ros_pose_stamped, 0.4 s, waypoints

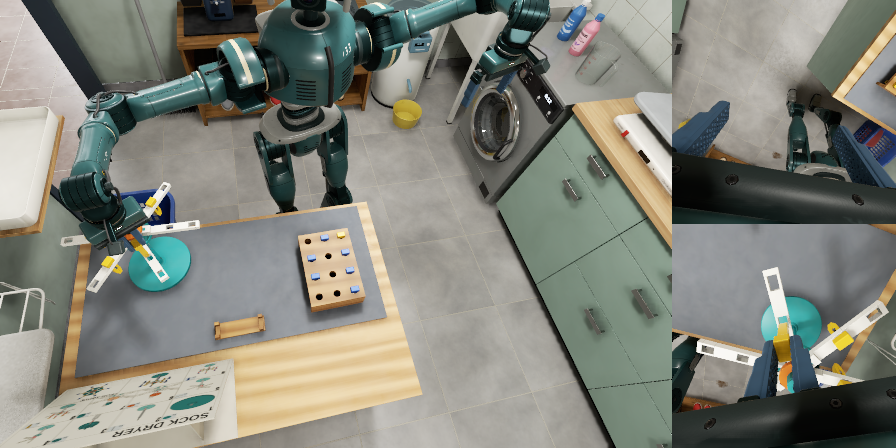R 338 -605 305, 0 1 -100, 21 -98 -1, 15. L 414 302 463, 0 0 -100, 0 -100 0, 110. Base. Camera 847 -429 1070, -39 29 -87, 49 87 7
right_pose: {position: {x: 0.3379, y: -0.6051, z: 0.3050}, orientation: {x: -0.994, y: -0.105, z: -0.001, w: 0.003}}
right_gripper: {position: 0.0147}
left_pose: {position: {x: 0.4144, y: 0.3016, z: 0.4626}, orientation: {x: -1.000, y: 0.000, z: 0.000, w: 0.000}}
left_gripper: {position: 0.1100}
base: {forward: 0.0000, left: 0.0000, turn_left: 0.000}

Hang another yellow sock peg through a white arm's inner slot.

right_pose: {position: {x: 0.3383, y: -0.6035, z: 0.2989}, orientation: {x: -0.994, y: -0.105, z: 0.000, w: 0.003}}
right_gripper: {position: 0.0000}
left_pose: {position: {x: 0.4144, y: 0.3015, z: 0.4626}, orientation: {x: -1.000, y: 0.000, z: 0.000, w: 0.000}}
